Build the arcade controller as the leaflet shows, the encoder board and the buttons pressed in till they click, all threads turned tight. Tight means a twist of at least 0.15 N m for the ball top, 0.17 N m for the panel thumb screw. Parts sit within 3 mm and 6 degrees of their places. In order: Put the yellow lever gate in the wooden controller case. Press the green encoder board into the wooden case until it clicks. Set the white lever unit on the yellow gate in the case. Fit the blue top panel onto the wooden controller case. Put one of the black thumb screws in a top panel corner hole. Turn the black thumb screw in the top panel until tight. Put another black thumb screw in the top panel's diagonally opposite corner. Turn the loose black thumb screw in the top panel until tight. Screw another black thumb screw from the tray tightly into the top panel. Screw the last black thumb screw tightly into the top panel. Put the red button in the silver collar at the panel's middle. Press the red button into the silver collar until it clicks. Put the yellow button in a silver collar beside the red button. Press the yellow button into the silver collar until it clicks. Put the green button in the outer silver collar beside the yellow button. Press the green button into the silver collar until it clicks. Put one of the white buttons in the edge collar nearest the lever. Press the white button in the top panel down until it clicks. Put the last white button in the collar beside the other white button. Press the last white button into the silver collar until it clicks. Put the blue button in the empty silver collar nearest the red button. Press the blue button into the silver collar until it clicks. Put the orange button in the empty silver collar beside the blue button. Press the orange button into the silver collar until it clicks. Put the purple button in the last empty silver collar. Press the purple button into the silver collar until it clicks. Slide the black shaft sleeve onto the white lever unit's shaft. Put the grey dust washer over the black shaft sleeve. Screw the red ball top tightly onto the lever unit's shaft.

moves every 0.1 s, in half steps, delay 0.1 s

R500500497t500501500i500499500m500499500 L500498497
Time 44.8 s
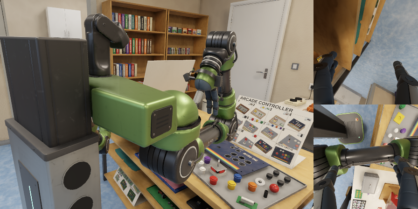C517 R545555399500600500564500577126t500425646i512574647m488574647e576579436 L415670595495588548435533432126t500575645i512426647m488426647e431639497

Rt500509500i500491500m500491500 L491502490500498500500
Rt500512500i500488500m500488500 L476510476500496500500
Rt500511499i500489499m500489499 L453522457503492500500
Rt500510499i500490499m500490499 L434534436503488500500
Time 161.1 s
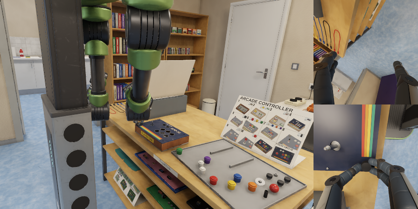C517 R482625548499600499420499440014t500483645i512514646m488514646e487569453 L399608580483583552451539422126t500575645i512426647m488426647e436585486

R500496496499648497500t500509497i500495498m500495498
R500496496498606496500t500503499i500498499m500498499
R500496496498550496500t500499500i500501500m500501500
R499496497498474499500t500498500i500502500m500502500
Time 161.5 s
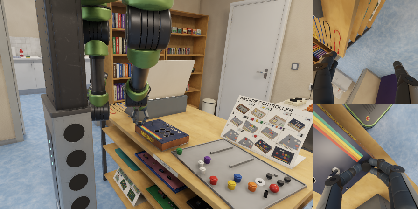C517 R483625548499600501401499516015t500483645i512515646m488515646e484557467 L399608580483583552451539422126t500575645i512426647m488426647e436585486

R499498497500412500500t500497500i500503500m500503500
R499498497500370500500
R499498497501352498500
R499498497501348498500
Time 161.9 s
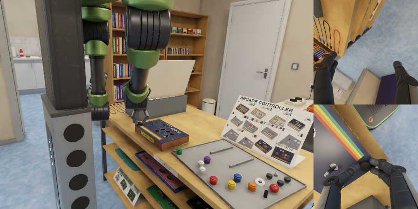C517 R482624548499600500400499496020t500480645i512517646m488517646e485562462 L398608580483583552451539422126t500575645i512426647m488426647e436585486

R501498498503348499500i500501500m500501500
R501498498503348499500
R500498500504356500500t500503501i500497501m500498501
R500496500504396500500t500504501m500497501
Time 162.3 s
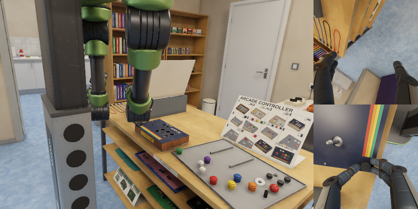C517 R482624548500600498445498416022t500479645i512519646m488518646e489571449 L399608580483583552451539422126t500575645i512426647m488426647e436585486

R500496500504452500500t500502500i500500501m500500501
R499498497502528501500t500504498i500498499m500498499
R500500496500590500500t500506497i500496498m500496498
R500500496500630500500
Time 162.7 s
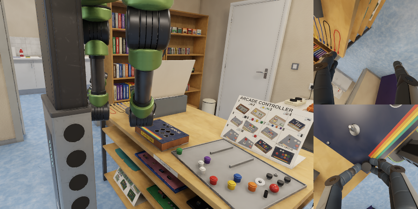C517 R482624548500600500481500402018t500482645i512517647m488517647e492574446 L399608580483583552451539422126t500575645i512426647m488426647e436585486

R500498496501648498500t500509496i500494497m500494497
R500498496501654498500t500514494i500491497m500492497
R500496496501656498500t500515493i500490496m500491496
R500496496499656497500t500517492i500489496m500490496
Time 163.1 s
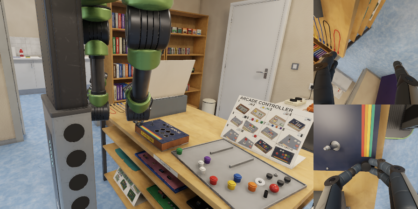C517 R482625548499600499420499441014t500483644i512515645m488514645e487569453 L399608580483583552451539422126t500575645i512426647m488426647e436585486

R499496494499646497500t500513495i500491497m500492497
R499494494498604496500t500504499i500497499m500497499
R499494494499548497500t500499500i500501500m500501500
R498496496498474499500t500498500i500502500m500502500
